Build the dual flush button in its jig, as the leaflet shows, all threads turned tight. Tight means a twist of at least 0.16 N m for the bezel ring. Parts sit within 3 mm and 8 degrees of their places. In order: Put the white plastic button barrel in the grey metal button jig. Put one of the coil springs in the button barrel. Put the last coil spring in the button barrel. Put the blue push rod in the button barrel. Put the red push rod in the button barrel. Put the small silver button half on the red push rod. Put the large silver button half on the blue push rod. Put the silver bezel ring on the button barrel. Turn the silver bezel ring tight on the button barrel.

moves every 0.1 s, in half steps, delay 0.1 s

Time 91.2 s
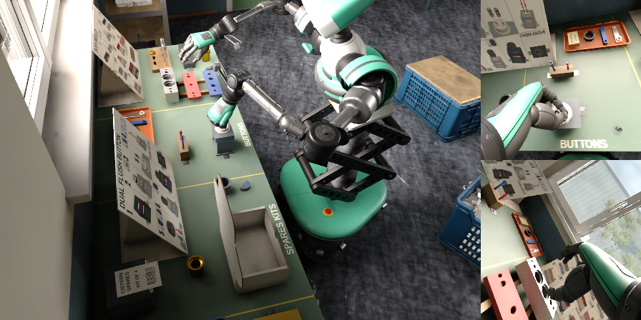C544 R451718621439579493444452433060t515509624i524585626m506584625r490540566l479539559e552692703 L485732539514588546578462550000t516459624i517448624m506455563r490457556l478458551e560697472

Lt500501500i500499500
Lt500502500i500499500
Lt500502500i500498500
L503498501t500503500i500497500
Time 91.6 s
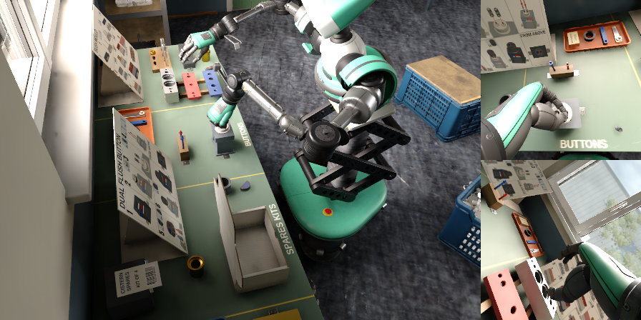C544 R451718621439579493444452433060t515509624i524585626m506584625r490540566l479539559e552692703 L485732539514588546578462550000t516461624i517447624m506455563r490457556l478458551e560697472

Lt500508500i499492500m500500502r500501502l500501501
L500498500t499516500i498486501m500501505l501502503
Li498487501m500503506r500502506l501502506
Lt499508501m500501506r500501504l500500504
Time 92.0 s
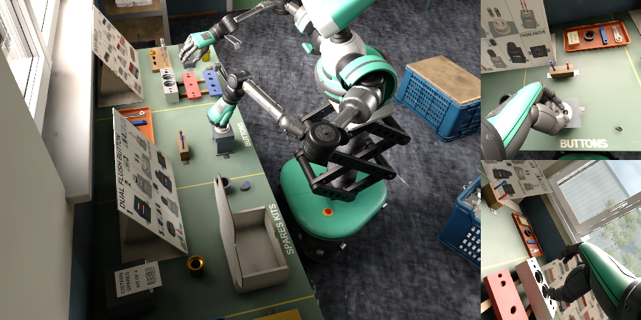C544 R451718621439579493444452433060t515509624i524585626m506584625r490540566l479539559e552692703 L485732539514588546578462550013t515474624i516435625m506457567r490459559l478460554e560697472

Li500495501m500499504l500500503
Li499495501m500499504r500500502l500500502
Li499495501m500500502
Li499495501m500500502r500500502
Li499494501m500500502r500500502l501500501
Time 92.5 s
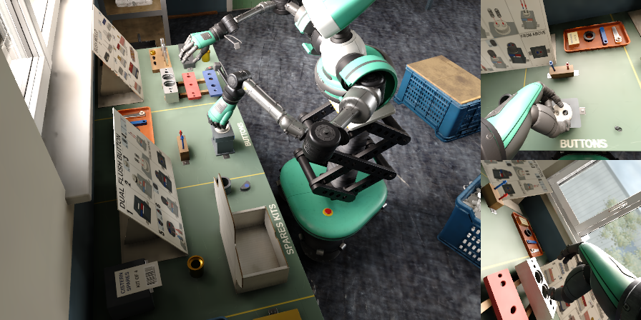C544 R451718621439579493444452433060t515509624i524585626m506584625r490540566l479539559e552692703 L485731539514588546578462550017t515476625i515432625m506457572r490459563l478460558e560697472

Li499494500r500500502
Li499494500
Li499494500r500501501l500501501
Li499494501
Li499494501
L500498500i499494501
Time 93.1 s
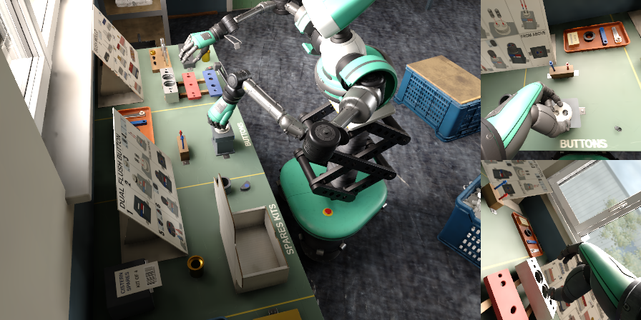C544 R451718621439579493444452433060t515509624i524585626m506584625r490540566l479539559e552692703 L485731539514588546578462550018t515476625i515430625m506457574r490460566l478461560e560697472

L502484499
L502468503499500503500
L506456519496500509500i500501500
L516458544490498519500i500504500
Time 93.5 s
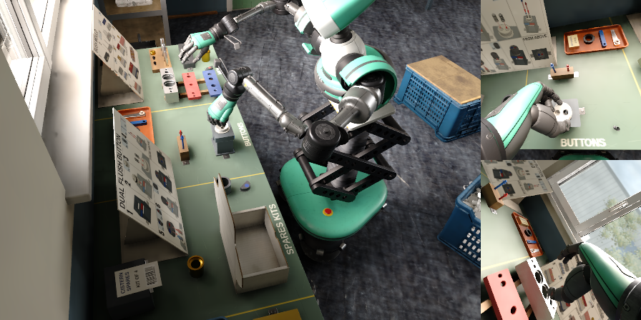C544 R451718621439579493444452433060t515509624i524585626m506584625r490540566l479539559e552692703 L485727540513588545578463550021t515476625i514425626m506457574r490460566l478461560e559696472

L527480581483496535500
L537512610480496546500i500503500
L538546621483498539500e450512553
L533568612490500526500e447522564
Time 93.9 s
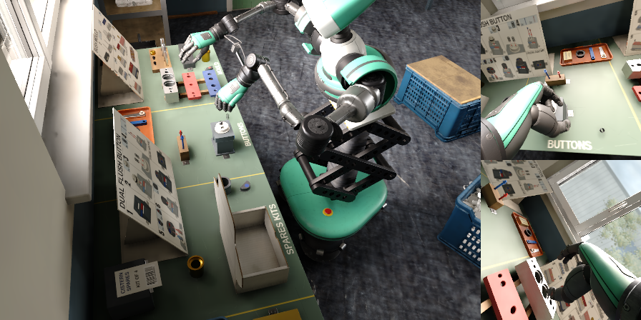C544 R451718621439579494444452433060t515509624i524585626m506584625r490540566l479539559e552692703 L491727560486593534584492554019t515476625i515429626m506457574r490460566l478461560e552695479

L525582594494500515500e455532562
L518584573496502509500e467538555
L507576544e482534538
L500562521
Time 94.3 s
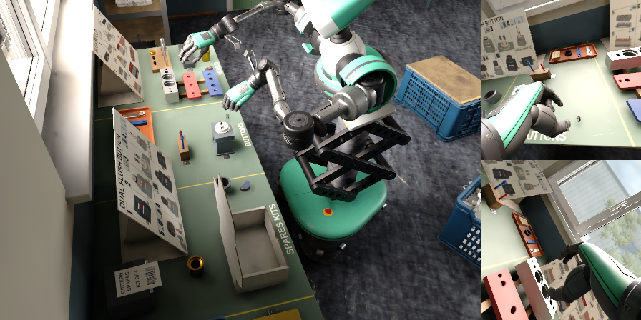C544 R451718621439579493444452433060t515509624i524585626m506584625r490540566l479539559e552692703 L495743575479593531584501554019t515476625i515429626m506457574r490460566l478461560e545702490

L497534506
L498512501
hold
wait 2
L494512506500498500500t500496500i500505500
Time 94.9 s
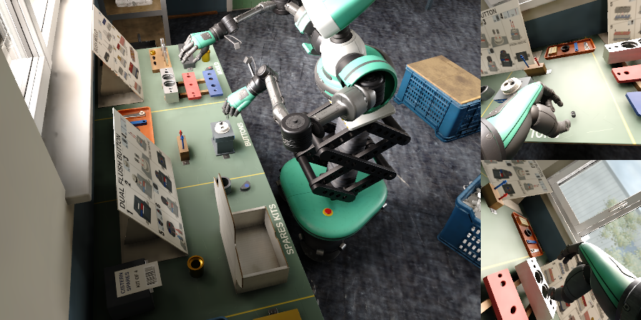C544 R451718621439579493444452433060t515509624i524585626m506584625r490540566l479539559e552692703 L494748576480593531584500554019t515476625i515429626m506457574r490460566l478461560e545704491

L485526511t501495499i501505499
L485532513t501491498i501510498m500500498r500499498l501499498
L488528511t500499500i500502500m499500500r500499500l501500500
L491524509502500499500t500497499i500504499m500500499l500500499
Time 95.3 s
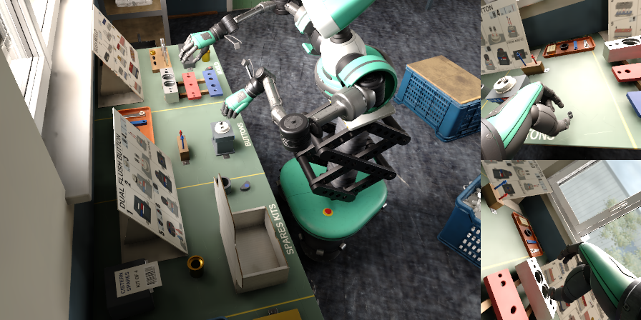C544 R451718621439579493444452433060t515509624i524585626m506584625r490540566l479539559e552692703 L492753578479593531584500554008t516470624i516436625m506457573r490460565l479461559e544707494

L495522507t499502501i499498501m500500501r500500501l500500501
L497514504
hold
L500500500t500501500
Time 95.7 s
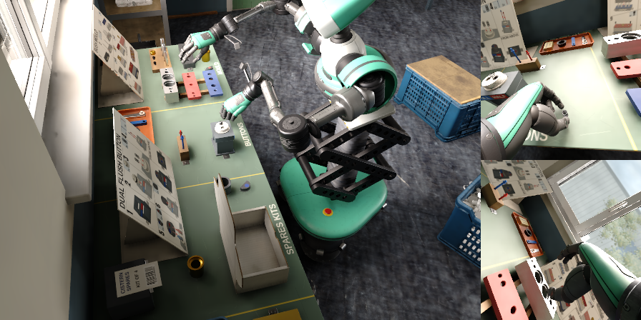C544 R451718621439579493444452433060t515509624i524585626m506584625r490540566l479539559e552692703 L491756579480593532584499554010t515471624i515435625m506457573r490459566l479461559e544709495

hold
Lt500496500i500504500
Lt500495500i501506500
Lt500495500i501507500
Lt500495500i501507500
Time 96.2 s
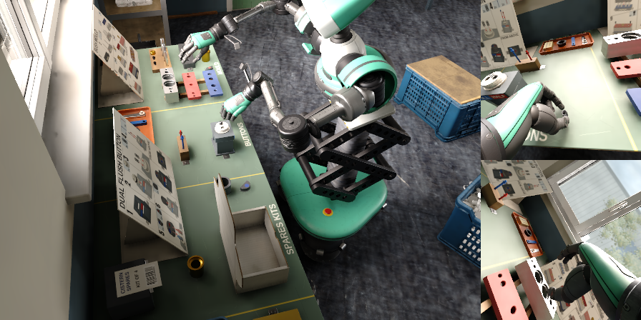C544 R451718621439579493444452433060t515509624i524585626m506584625r490540566l479539559e552692703 L491757579480593532584499554005t515468624i515439626m506457574r490459566l479461560e544709495

Lt500496500i501506500
Lt500496500i501507500
Lt501496499i501505498
Lt501492497i501509496m500500498r500500498l500500498
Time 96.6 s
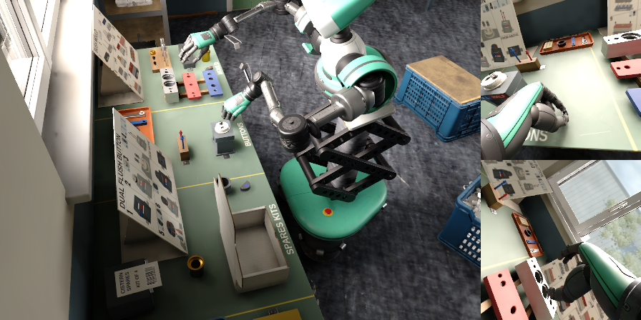C544 R451718621439579493444452433060t515509624i524585626m506584625r490540566l479539559e552692703 L491756579480593532584499554001t515466625i516444627m506457574r490459566l479461560e544709495

Lt502488496i502512495m500500497r500500497l501500497
Lt501488496i502511496m500500497
L500496500i501508497m500500497r500500497l501499497
L500478500498500501500m500500497r500500497e494484501
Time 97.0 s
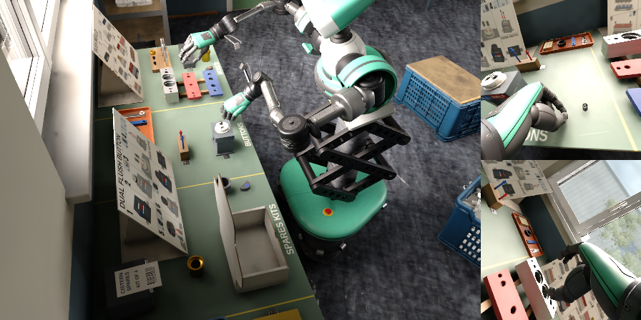C544 R451718621439579493444452433060t515509624i524585626m506584625r490540566l479539559e552692703 L491756579480593532584499555000t516460623i517450624m506457570r490460562l479461556e544709495

L499458498t499499501i499500501m500500504r500500504l500500503e493474499
L501464497
Lt500498501i500500501l500501504
Lt500496500r500500501
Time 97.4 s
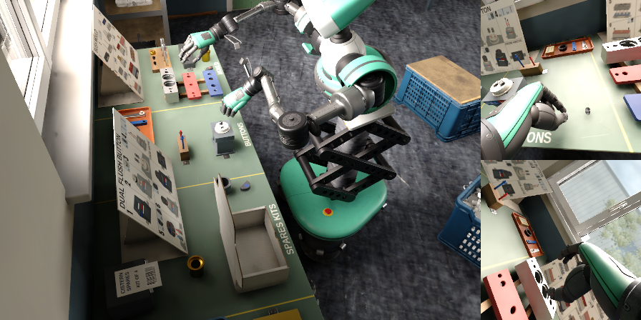C544 R451718621439579493444452433060t515509624i524585626m506584625r490540566l479539559e552692703 L491751579480593531584500554000t515461624i517448625m506457574r490460566l479461559e543705495

Lt501497499i501503499
L491496512500514500500t500500499i500501499
L482492529499530503500t500508500i499492500
L474488535501538502500t500514500i498481501
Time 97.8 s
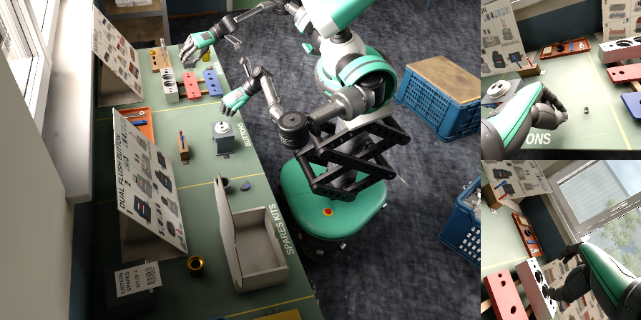C544 R451718621439579493444452433060t515509624i524585626m506584625r490540566l479539559e552692703 L490750580481593532587500549000t515461624i517448625m506457574r490460566l479461560e543705494

L477490533502538499500t500515500i498483500
L484492520502526499500
hold
Li500499500
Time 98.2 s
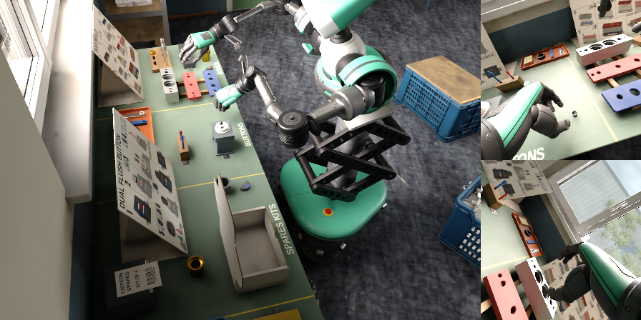C544 R451718621439579493444452433060t515509624i524585626m506584625r490540566l479539559e552692703 L486749586489593536596500529017t515476624i515431625m506457574r490460566l479461560e543704495

hold
hold
hold
L495512512t500499500i500501500e493498513
L490522524499502498500t500495499i500505499m500500499r500500499l500500499
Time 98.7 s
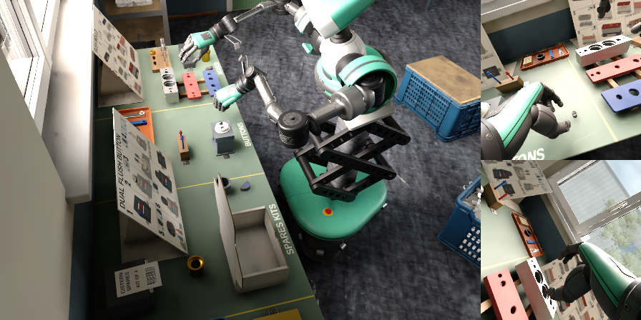C544 R451718621439579493444452433060t515509624i524585626m506584625r490540566l479539559e552692703 L486749586489593536596500529019t515477624i515430625m506457574r490460566l479461560e543704494

L490528524t500498500i500502500m499500500r499500500l500499500
L494526517t500498500i500502500m499500500r499500500l500499500
L495526512t501495499i501505499m500500498r500500499l500500499
L497522511t500501500i500501500m501500500r501500500l500501500
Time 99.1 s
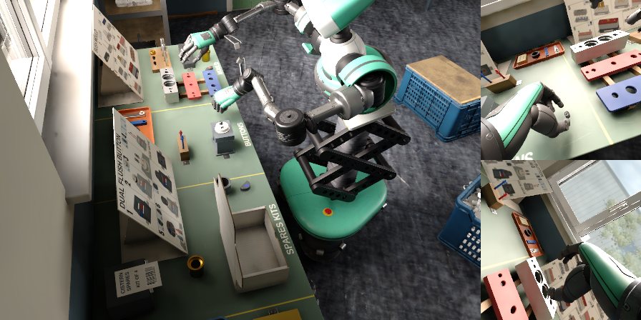C544 R451718621439579493444452433060t515509624i524585626m506584625r490540566l479539559e552692703 L484755591490593536596500528013t515473624i515434625m506457573r490460566l478460559e541706499

L498514505t500497499i500504499r501500499l501500500
Lt499502501i499497501m500500502r500500501
Lt500501501
L502500499
